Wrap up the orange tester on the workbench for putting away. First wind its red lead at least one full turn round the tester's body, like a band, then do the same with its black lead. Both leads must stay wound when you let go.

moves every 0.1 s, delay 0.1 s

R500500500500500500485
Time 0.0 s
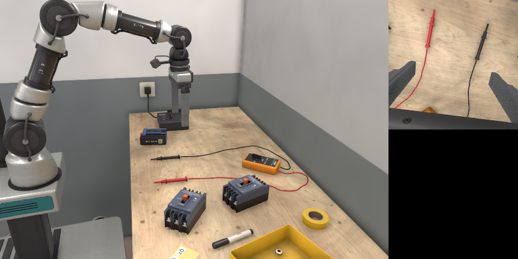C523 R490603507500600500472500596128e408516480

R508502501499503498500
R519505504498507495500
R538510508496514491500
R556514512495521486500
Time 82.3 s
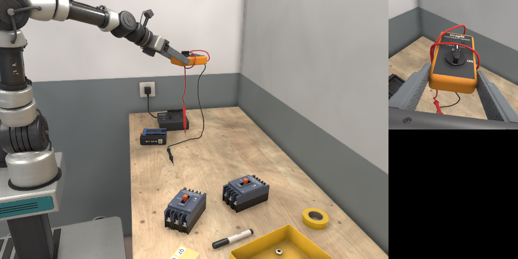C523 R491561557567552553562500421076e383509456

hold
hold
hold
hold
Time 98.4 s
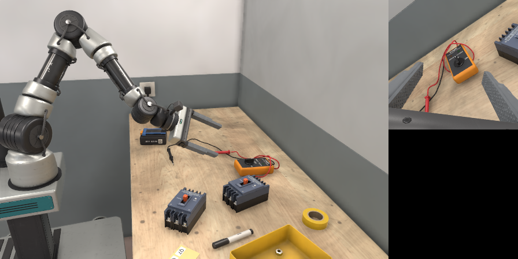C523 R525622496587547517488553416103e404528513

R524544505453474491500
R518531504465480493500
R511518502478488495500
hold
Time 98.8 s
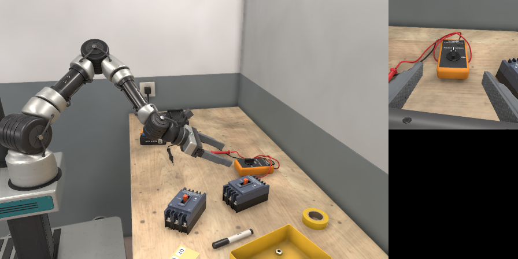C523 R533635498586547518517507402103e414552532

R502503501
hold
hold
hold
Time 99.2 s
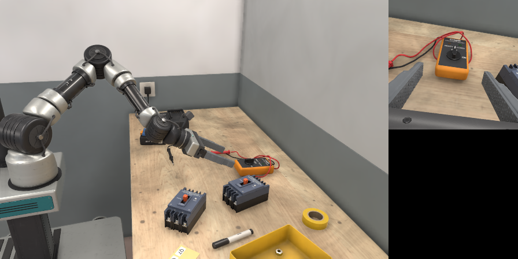C523 R534637498587547518520500402103e415558535

R507507501500500501500
R514513503500500502500
R524521506500500503500
R529524507500500503500
R531526507500500503500
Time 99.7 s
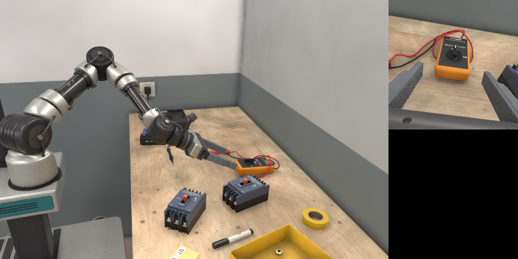C523 R537640499586548518520500402103e418560534

R531524507
R527521506
R522517505
R514511503
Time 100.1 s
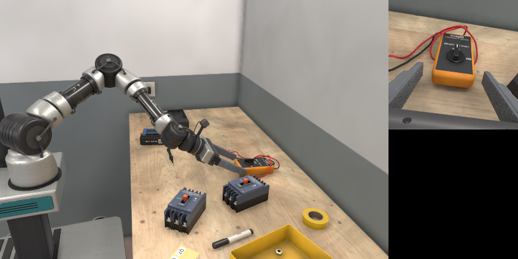C523 R546647501585550518520500402103e425566532

R508506502
hold
hold
hold
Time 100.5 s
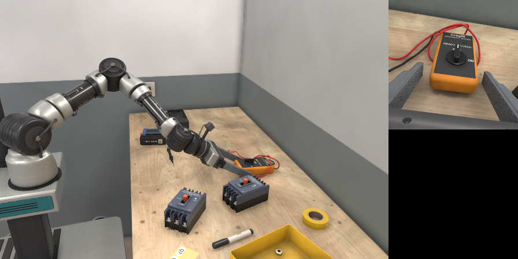C523 R550650502585550518520500402103e427569532

hold
R500500500500500500460
R500500500500500500460
R500500500500500500460
R500500500500500500460
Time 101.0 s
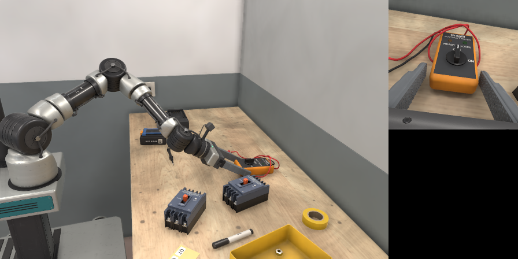C523 R550650502585550518520500402080e427569532

R500500500500500500490
R500500500500500500490
R500500500500500500490
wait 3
R500493500500500498500
R500482500501500495500
R501466500502500490500
R502450499503500485500
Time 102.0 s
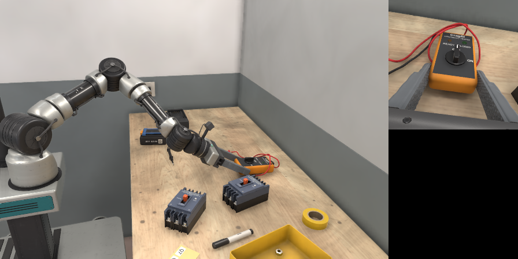C523 R550648502586549518520500402076e427569532

R503439498505501482500
R504433498508502481500
R504431497512504485500
R505432498518506490500
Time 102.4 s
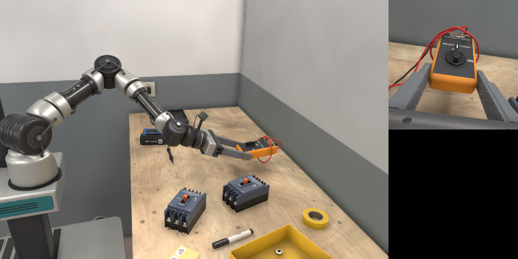C523 R551630501593532519519502402076e423567534

R505432499525507495500
R504433501532508499500
R504436502537508500500
R505439503539508500500
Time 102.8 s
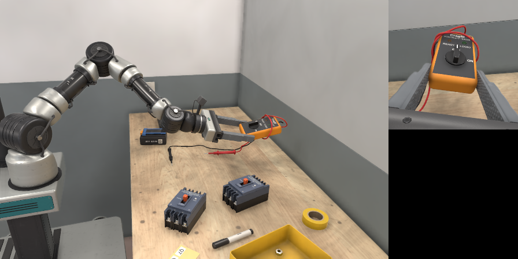C523 R552610501596523519512527405076e419554530

R506445502540508498500
R507451501541507496500
R507456500541505493500
R508460500541503491500
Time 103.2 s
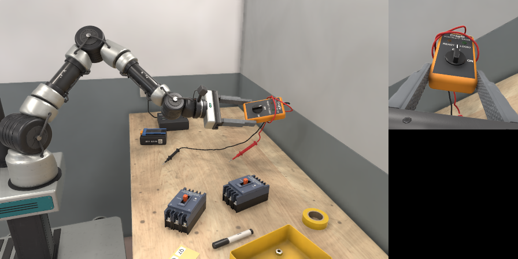C523 R554593502597513518506564423076e416540520

R508465500540501487500
R509470499538500484500
R508476498536498480500
R508480498535496478500
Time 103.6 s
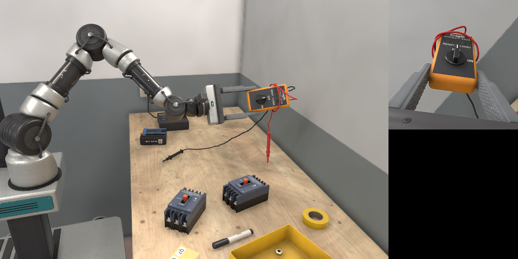C523 R557583502598493518515589456076e418538516

R508483498533494476500
R507483498532492476500
R506486497528492478500
R504489496522492482500
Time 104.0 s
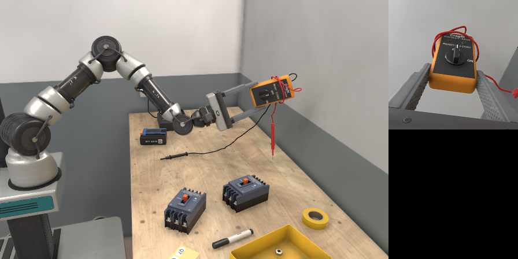C523 R559578501592463516539592490076e429547515

R502493497515494487500
hold
R500497500
hold
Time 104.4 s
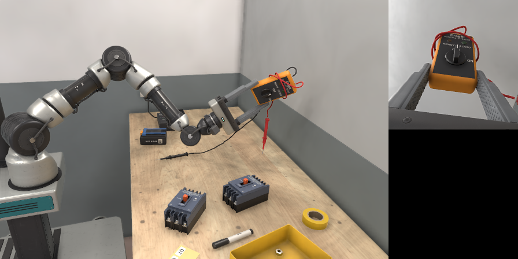C523 R560576500585449514551586508076e436555514

hold
hold
hold
R500499500
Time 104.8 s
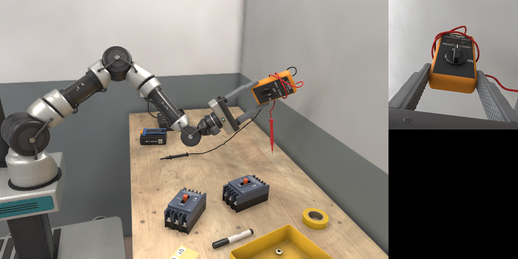C523 R560575500585449514551586508076e437555514

hold
R500498500
hold
hold
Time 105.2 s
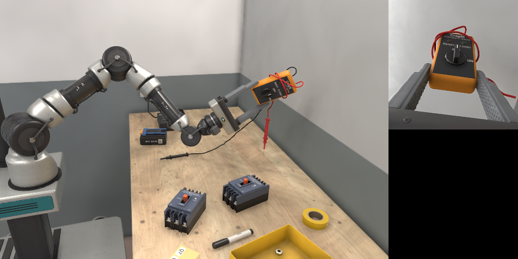C523 R560575500585449514551586508076e437555513

hold
hold
hold
hold
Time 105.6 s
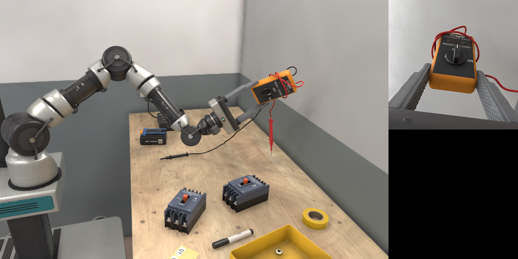C523 R560575500585449514551586508076e437555514

hold
hold
hold
hold
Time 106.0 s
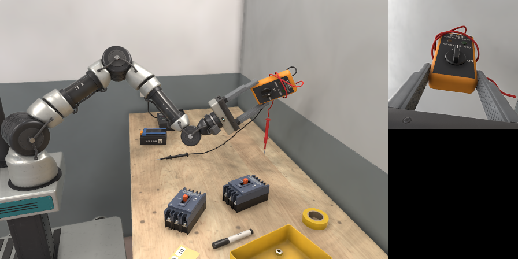C523 R560575500585449514551586508076e437555514

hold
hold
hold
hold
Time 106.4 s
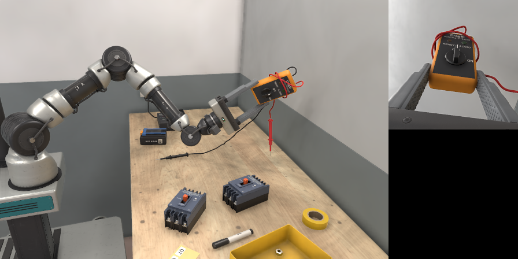C523 R560575500585449514551586508076e437555513

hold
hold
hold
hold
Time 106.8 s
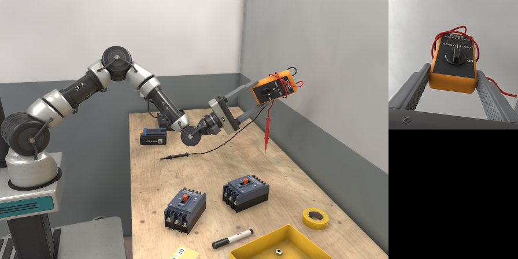C523 R560575500585449514551586508076e437555514

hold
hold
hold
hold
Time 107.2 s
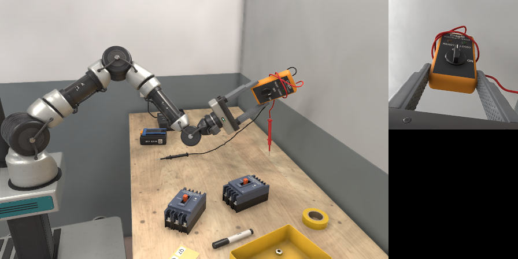C523 R560575500585449514551586508076e437555514

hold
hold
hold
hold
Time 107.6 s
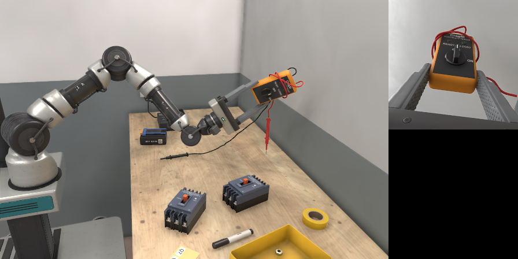C523 R560575500585449514551586508076e437555514

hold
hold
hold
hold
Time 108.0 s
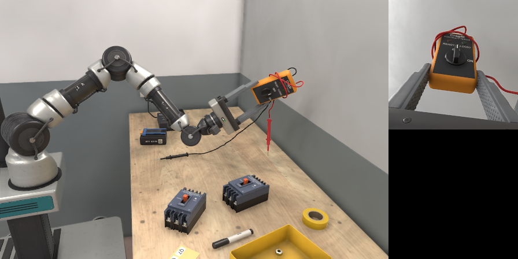C523 R560575500585449514551586508076e437555514

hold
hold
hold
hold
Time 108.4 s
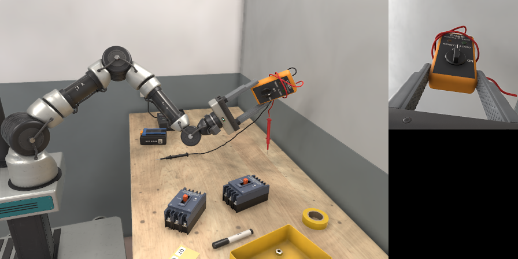C523 R560575500585449514551586508076e437555514

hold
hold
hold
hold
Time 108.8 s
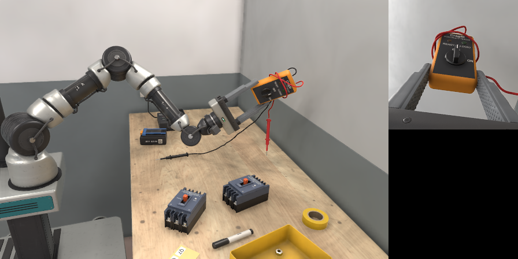C523 R560575500585449514551586508076e437555514

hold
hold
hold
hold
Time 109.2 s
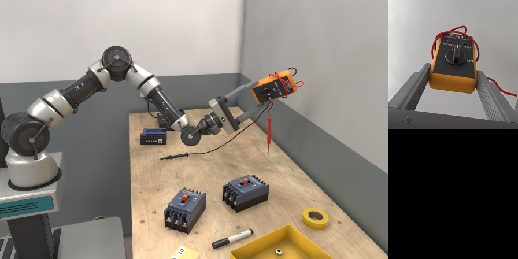C523 R560575500585449514551586508076e437555514

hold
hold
R500495500499500506500
R499491500498500513500
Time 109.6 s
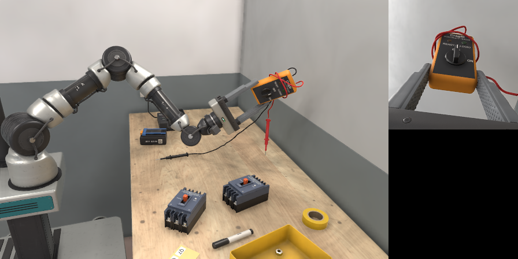C523 R560575500585449514551586508076e437555514

R498484501498499522500
R495481501500498527500
R492478503509495522500
R489477504520492513500
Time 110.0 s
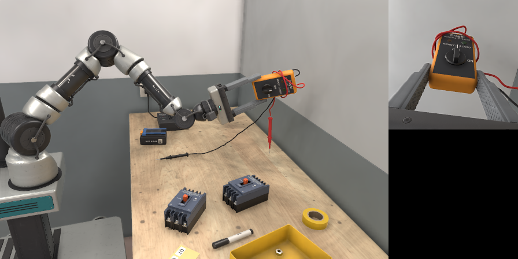C523 R560571501594469516530595508076e428542511

R488478505529489503500
R488480505534488496500
R488482504535487492500
R488484503533488491500
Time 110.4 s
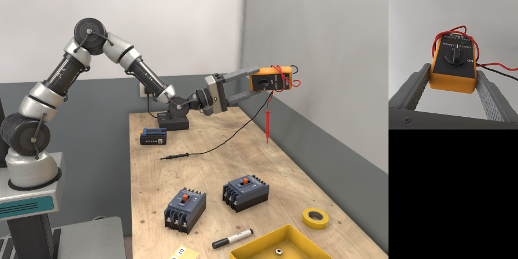C523 R556565502594470517522590538076e421532504

R490487502527489493500
R492490501520491494500
R495494501512494496500
hold
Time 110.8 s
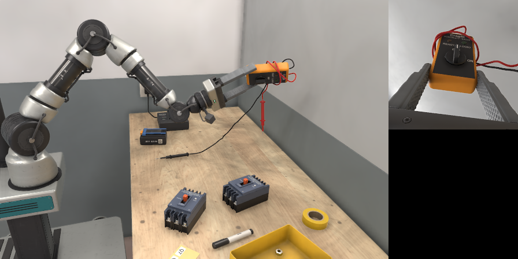C523 R553561503589458517522574564076e424533501

hold
R500498500501500499500
hold
hold
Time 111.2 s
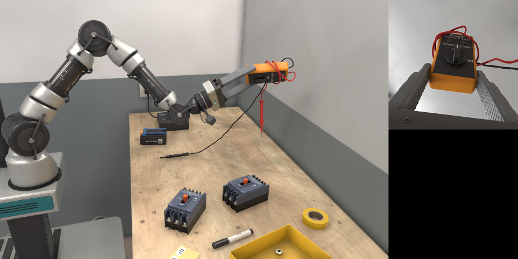C523 R553561503588457517522571567076e425533501

hold
hold
hold
hold
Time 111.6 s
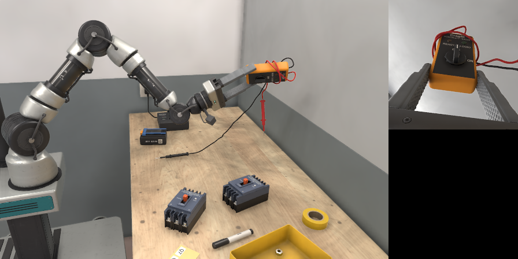C523 R553561503588457517522571567076e425533501

hold
hold
hold
hold
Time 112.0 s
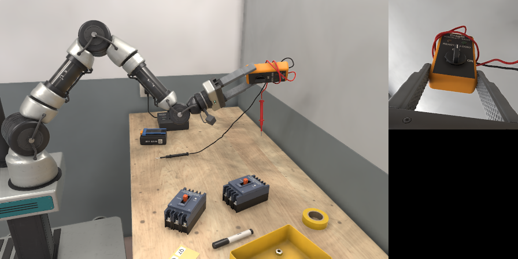C523 R553561503588457517522571567076e425533501

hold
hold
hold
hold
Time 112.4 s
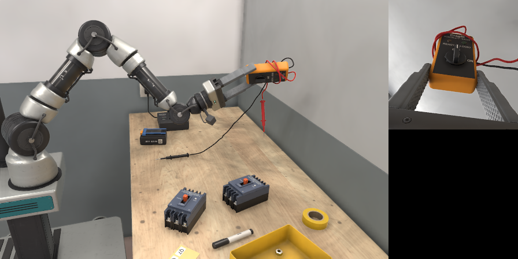C523 R553561503588457517522571567076e425533501

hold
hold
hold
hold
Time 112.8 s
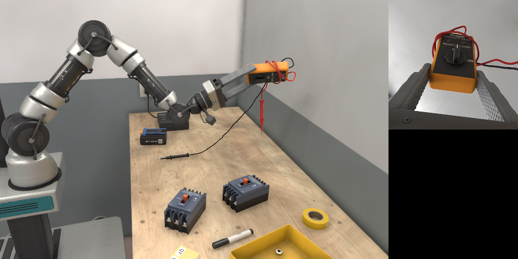C523 R553561503588457517522571567076e425533501

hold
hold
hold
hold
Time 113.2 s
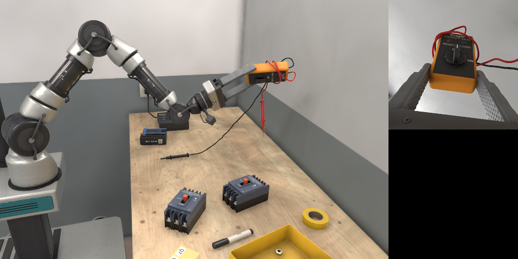C523 R553561503588457517522571567076e425533501

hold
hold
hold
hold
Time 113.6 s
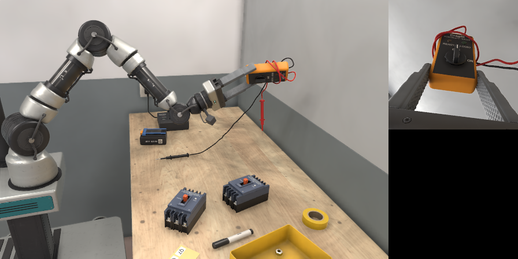C523 R553561503588457517522571567076e425533501

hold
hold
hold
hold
